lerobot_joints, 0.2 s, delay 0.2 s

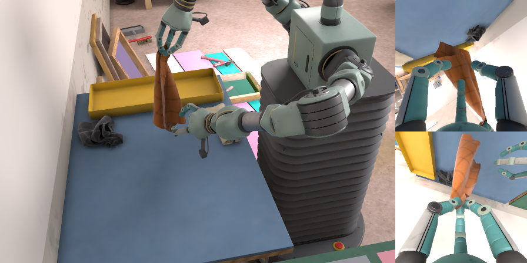R joints 133 -2 -108 64 -102 107 132, 562 33 403, 40 -11 -91, 26 97 -1, 0, tips 0 -8 147, 1 8 148, -7 1 148. L joints 121 52 -139 118 -54 -2 61, 542 137 189, 50 -73 -47, 82 57 0, 45, tips 0 30 146, 26 -15 147, -26 -15 147. Torso joints 310. Base. Camera 619 1151 961, -10 -78 -62, -98 16 -5
{"right_j1.pos": 133.4, "right_j2.pos": -2.1, "right_j3.pos": -107.7, "right_j4.pos": 64.5, "right_j5.pos": -101.8, "right_j6.pos": 107.2, "right_j7.pos": 131.5, "right_grip.pos": 0, "right_thumb_x.pos": 0.0, "right_thumb_y.pos": -7.9, "right_thumb_z.pos": 147.2, "right_index_x.pos": 1.2, "right_index_y.pos": 8.1, "right_index_z.pos": 147.5, "right_middle_x.pos": -7.2, "right_middle_y.pos": 1.5, "right_middle_z.pos": 148.2, "left_j1.pos": 120.7, "left_j2.pos": 51.8, "left_j3.pos": -139.5, "left_j4.pos": 117.8, "left_j5.pos": -53.7, "left_j6.pos": -2.1, "left_j7.pos": 61.2, "left_grip.pos": 31, "left_thumb_x.pos": 0.0, "left_thumb_y.pos": 30.4, "left_thumb_z.pos": 146.5, "left_index_x.pos": 26.5, "left_index_y.pos": -15.2, "left_index_z.pos": 146.9, "left_middle_x.pos": -26.2, "left_middle_y.pos": -14.8, "left_middle_z.pos": 146.7, "t1.pos": 309.5, "forward.pos": 0.0, "left.pos": 0.0, "turn_left.pos": 0.0}

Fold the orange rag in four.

{"right_j1.pos": 133.4, "right_j2.pos": -2.1, "right_j3.pos": -107.7, "right_j4.pos": 64.5, "right_j5.pos": -101.8, "right_j6.pos": 107.2, "right_j7.pos": 131.5, "right_grip.pos": 12, "right_thumb_x.pos": 0.0, "right_thumb_y.pos": 10.0, "right_thumb_z.pos": 137.0, "right_index_x.pos": -17.9, "right_index_y.pos": -9.9, "right_index_z.pos": 131.0, "right_middle_x.pos": 16.3, "right_middle_y.pos": -9.1, "right_middle_z.pos": 131.8, "left_j1.pos": 107.4, "left_j2.pos": 52.1, "left_j3.pos": -122.9, "left_j4.pos": 110.4, "left_j5.pos": -57.0, "left_j6.pos": 9.2, "left_j7.pos": 53.9, "left_grip.pos": 32, "left_thumb_x.pos": 0.0, "left_thumb_y.pos": 30.8, "left_thumb_z.pos": 146.3, "left_index_x.pos": 26.6, "left_index_y.pos": -15.8, "left_index_z.pos": 146.3, "left_middle_x.pos": -26.5, "left_middle_y.pos": -15.1, "left_middle_z.pos": 146.8, "t1.pos": 309.5, "forward.pos": 0.1, "left.pos": 0.0, "turn_left.pos": 0.0}
